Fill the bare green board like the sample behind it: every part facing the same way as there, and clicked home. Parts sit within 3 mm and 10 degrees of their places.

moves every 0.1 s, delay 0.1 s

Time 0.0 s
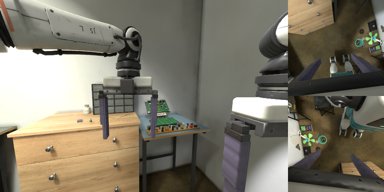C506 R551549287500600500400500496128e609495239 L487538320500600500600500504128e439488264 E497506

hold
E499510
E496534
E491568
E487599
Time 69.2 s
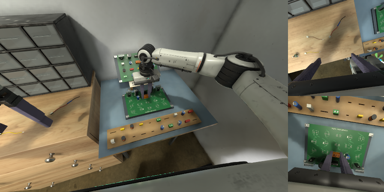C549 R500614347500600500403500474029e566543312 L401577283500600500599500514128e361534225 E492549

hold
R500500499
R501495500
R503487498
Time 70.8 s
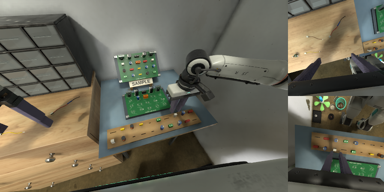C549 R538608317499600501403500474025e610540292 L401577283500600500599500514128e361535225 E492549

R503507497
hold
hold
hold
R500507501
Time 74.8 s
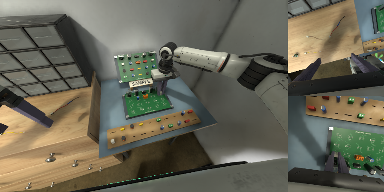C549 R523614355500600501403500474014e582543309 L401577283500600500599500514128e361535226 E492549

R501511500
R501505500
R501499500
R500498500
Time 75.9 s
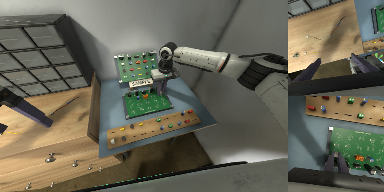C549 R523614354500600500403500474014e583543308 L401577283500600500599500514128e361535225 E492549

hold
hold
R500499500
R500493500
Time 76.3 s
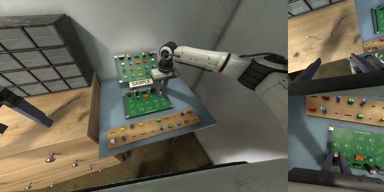C549 R523613354500600500403500474024e583542308 L401577283500600500599500514128e361535225 E492549

R501484499
R508476493
R517472486500500500512
R529480477
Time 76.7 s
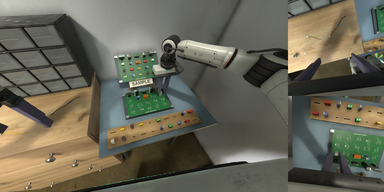C549 R527604351500600501403500474024e588538307 L401577283500600500599500514128e361535225 E492549

R537490470
R541500466
R541505466
R541510466
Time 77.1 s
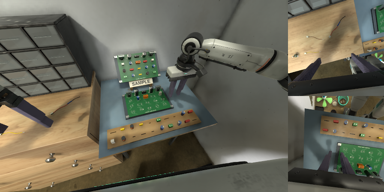C549 R543602337499600501403500474036e606538295 L401577283500600500599500514128e361535225 E492549

R540513467
R535515470
R529516475
R520515484
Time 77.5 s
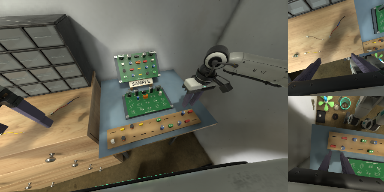C549 R559608325499600501403500474036e620540281 L401577283500600500599500514128e361535225 E492549

R511512491
R504507497
R501502499
hold
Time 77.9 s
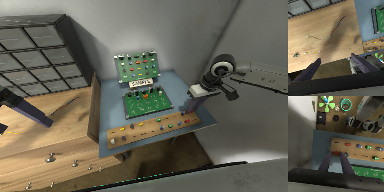C549 R562612322500600500403500474036e622540278 L401577283500600500599500514128e361535225 E492549

hold
R499505501
R499510501
R500511500
R500509500500500500464
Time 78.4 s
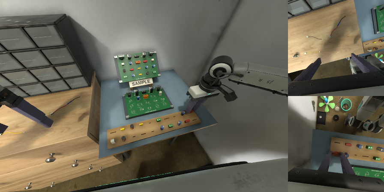C549 R561614323500600500403500474036e622541278 L401577283500600500599500514128e361535225 E492549

R500506500
hold
R501501500
hold
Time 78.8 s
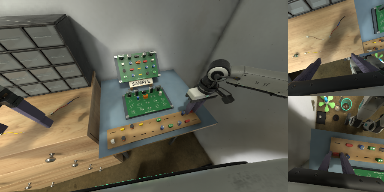C549 R561616323500600500403500474026e622542278 L401577283500600500599500514128e361535225 E492549

R500500500
hold
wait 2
R500492500
R498484502
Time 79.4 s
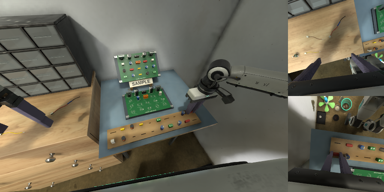C549 R562616322500600500403500474025e622541278 L401577283500600500599500514128e361535225 E492549

R485481509e490493515
R471482516
R460487523
R454493526
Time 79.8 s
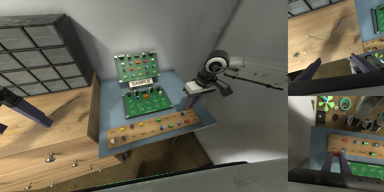C549 R553608327500600500403500474025e614539288 L401577283500600500599500514128e361534225 E492549

R451497528
R451499528
R451501528
R452503528
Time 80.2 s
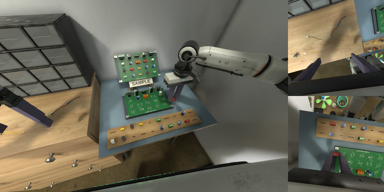C549 R532607339500600499403500474025e594540304 L401577283500600500599500514128e361534225 E492549

R456506526
R462508522
R474509515
R486509509
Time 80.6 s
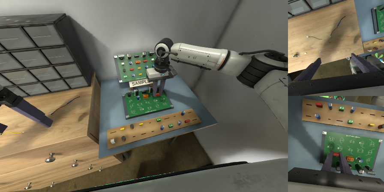C549 R514609349500600499403500474025e576541310 L401577283500600500599500514128e361534225 E492549

R495506504
hold
hold
hold
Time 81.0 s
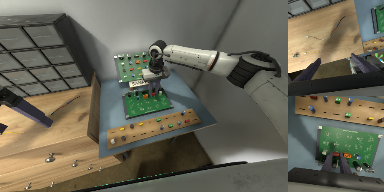C549 R511611351500600500403500474025e575542310 L401577283500600500599500514128e361534225 E492549

R500502501
R500504501
R500506500
R500506500
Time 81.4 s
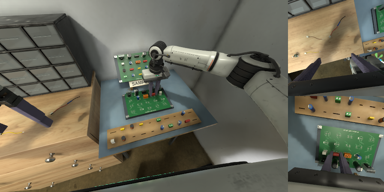C549 R511613351500600500403500474025e575543310 L401577283500600500599500514128e361534225 E492549

R500504500
hold
hold
R500508500
R500512500
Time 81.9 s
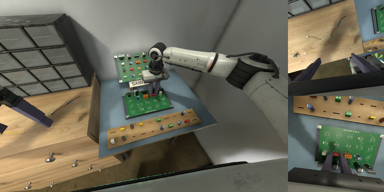C549 R511613351500600500403500474025e575543311 L401577283500600500599500514128e361535225 E492549

R500513500
hold
R500505500
R500499500
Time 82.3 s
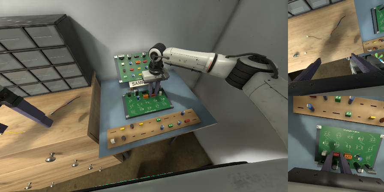C549 R511614351500600500403500474025e574543311 L401577283500600500599500514128e361535225 E492549

R500498500
hold
hold
hold
R500498500500500500510
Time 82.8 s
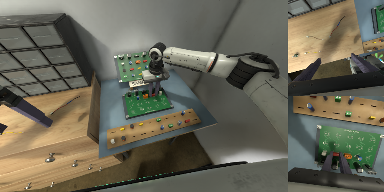C549 R511614351500600500403500474025e575543310 L401577283500600500599500514128e361534225 E492549

hold
hold
hold
R500499500
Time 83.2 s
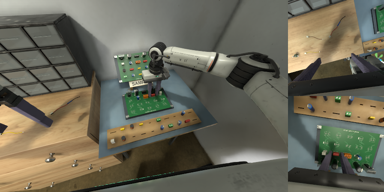C549 R511613351500600500403500474035e575543310 L401577283500600500599500514128e361534225 E492549

R500494500
R498487498
R492481489
R485479478500500500490
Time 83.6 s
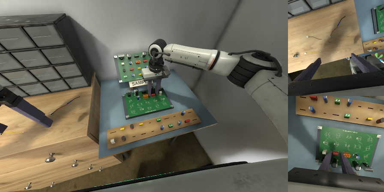C549 R510608349500600500403500474035e575541311 L401577283500600500599500514128e361534225 E492549

R478483469
R473489462e488492503
R471494459
R470497459
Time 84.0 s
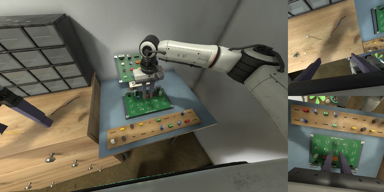C549 R499602334500600501403500474025e571538311 L401577283500600500599500514128e361535225 E492549

R470499459
R470500459
R470501458
R470503458
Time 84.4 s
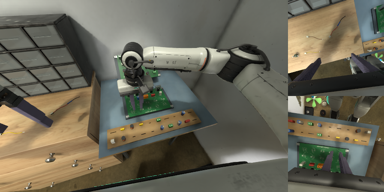C549 R486602315500600501403500474025e561538313 L401577283500600500599500514128e361535225 E492549

R471504459
R471505459
R471506459
R471507460
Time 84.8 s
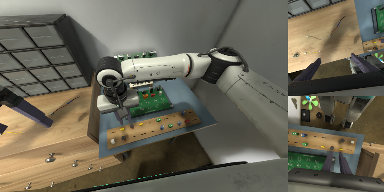C549 R473604297500600501403500474025e546539312 L401577283500600500599500514128e361535225 E492549

R474509465
R479509471
R486509481
R492508489
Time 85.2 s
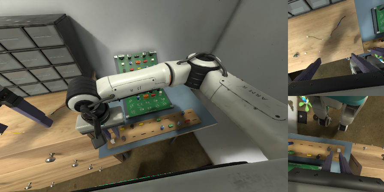C549 R464608285500600501403500474025e535541309 L401577283500600500599500514128e361535225 E492549

R496505495
hold
hold
hold
R501507500
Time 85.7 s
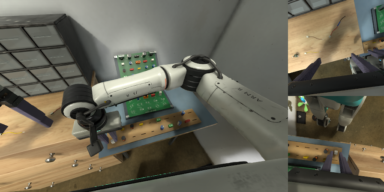C549 R463610283500600500403500474025e533542308 L401577283500600500599500514128e361535225 E492549

R501514500
R500515500
R500513500500500500475
R500508500
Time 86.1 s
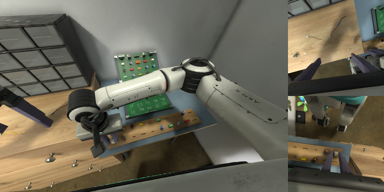C549 R463615283500600500403500474025e534545308 L401577283500600500599500514128e361535225 E492549

R500504501
hold
hold
hold
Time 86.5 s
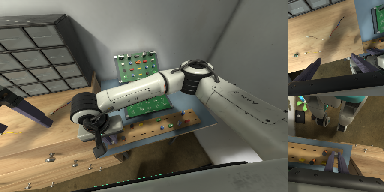C549 R463616283500600500403500474014e534545308 L401577283500600500599500514128e361535225 E492549

hold
R500494500
R501488502
R503485513
R506485525
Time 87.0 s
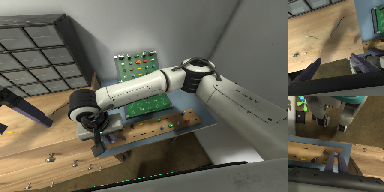C549 R463612286500600501403500474014e535543309 L401577283500600500599500514128e361535225 E492549

R509489537
R511493545
R511496548
R512498548
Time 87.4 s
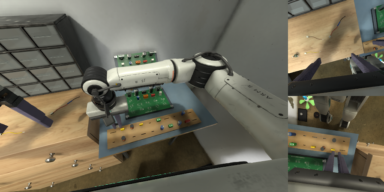C549 R468608304500600500403500474014e543541311 L401577283500600500599500514128e361535225 E492549

R512498548
R511499548
R511500548
R511502547
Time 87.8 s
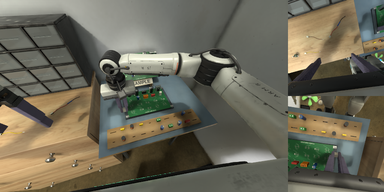C549 R473608325500600499403500474014e547540312 L401577283500600500599500514128e361535225 E492549

R510504542
R508505534
R505507523
R503507513
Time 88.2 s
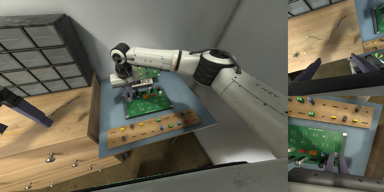C549 R476610340500600500403500474014e546540312 L401577283500600500599500514128e361535225 E492549

R501505505
hold
R500500500
hold
hold
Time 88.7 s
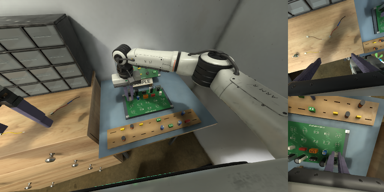C549 R477611341500600500403500474014e546541311 L401577283500600500599500514128e361535225 E492549

R500501500
R500503500
R500505500
R500506500
hold
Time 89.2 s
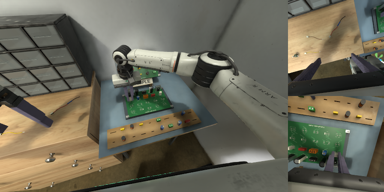C549 R477613341500600500403500474014e546542311 L401577283500600500599500514128e361535225 E492549

R500501500
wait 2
R500507500
R500512500
R500512500
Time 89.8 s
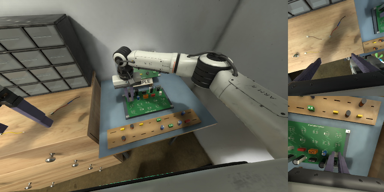C549 R476614342500600501403500474014e545542312 L401577283500600500599500514128e361535226 E492549

hold
R500505500
R500499500
R500497500
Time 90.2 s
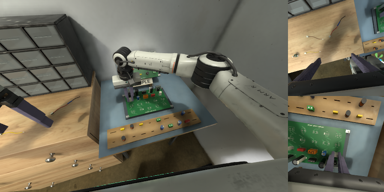C549 R477614341500600500403500474014e546542311 L401577283500600500599500514128e361535225 E492549

hold
hold
hold
R500497500500500500510
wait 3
